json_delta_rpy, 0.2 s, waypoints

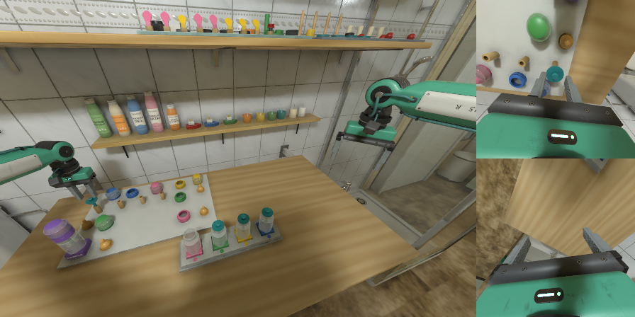R 580 -362 1168, 0 0 -100, 47 88 0, 110. L 584 630 976, -1 0 -100, -30 95 0, 38. Base. Camera 144 3 1459, 83 2 -55, 3 -100 0

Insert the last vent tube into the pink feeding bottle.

{"right": {"position": {"x": 0.4, "y": 0.4, "z": -0.1}}, "left": {"position": {"x": 2.2, "y": -0.3, "z": -14.7}, "rotation": {"roll": 0.0, "pitch": -0.1, "yaw": 0.0}}, "base": {"forward": 0.3, "left": 0.0, "turn_left": 0.0}}
